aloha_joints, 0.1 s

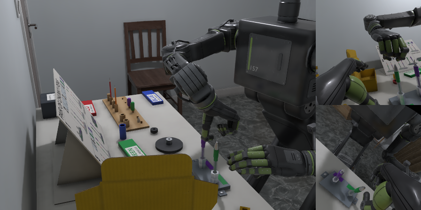R joints 85 -8 -80 56 116 -106 -104, 396 99 155, 0 2 -100, -99 11 0, 16, tips 17 24 107, 17 67 107, 6 43 74, -10 40 65, -22 39 59. L joints -14 13 23 127 83 -57 -26, 397 202 122, 42 -67 -61, -74 14 -66, 96, tips 15 12 123, 21 -106 124, 4 -106 125, -13 -107 122, -28 -104 102. Torso joints 393. Base. Camera 967 656 600, -51 -76 -40, -83 56 -1
[-0.251, 0.231, 0.402, 2.224, 1.444, -1.003, -0.459, 1.00, 0.015, 0.012, 0.123, 0.021, -0.106, 0.124, 0.004, -0.106, 0.125, -0.013, -0.107, 0.122, -0.028, -0.104, 0.102, 1.479, -0.138, -1.401, 0.981, 2.026, -1.845, -1.814, 0.17, 0.017, 0.024, 0.107, 0.017, 0.067, 0.107, 0.006, 0.043, 0.074, -0.010, 0.040, 0.065, -0.022, 0.039, 0.059, 0.393, 0.000, 0.000, 0.000]

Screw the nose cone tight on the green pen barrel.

[-0.250, 0.231, 0.400, 2.224, 1.443, -1.003, -0.458, 1.00, 0.015, 0.012, 0.123, 0.021, -0.106, 0.124, 0.004, -0.106, 0.125, -0.013, -0.107, 0.122, -0.028, -0.104, 0.102, 1.513, -0.189, -1.473, 0.905, 2.061, -1.890, -1.923, 0.15, 0.017, 0.025, 0.106, 0.017, 0.066, 0.107, 0.006, 0.043, 0.075, -0.010, 0.040, 0.067, -0.021, 0.039, 0.059, 0.393, 0.000, 0.000, 0.000]
